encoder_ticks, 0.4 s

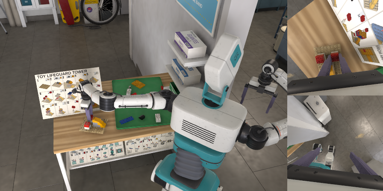R joints 107 42 -65 116 -61 115 -97, 330 -174 303, 0 0 -100, 0 -100 0, 128. L joints 79 140 -101 78 -78 74 50, -61 725 47, 0 0 -100, 91 41 0, 30. Torso joints 263. Base. Camera -912 -222 1246, 65 41 -64, 54 -84 2
3263,2530,1305,3363,1357,3359,941,128,2952,3638,894,2937,1163,2888,2617,30,263,0,0,2048

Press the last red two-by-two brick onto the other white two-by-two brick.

3266,2523,1304,3360,1358,3360,945,128,2968,3626,864,2925,1157,2870,2615,20,262,0,0,2048
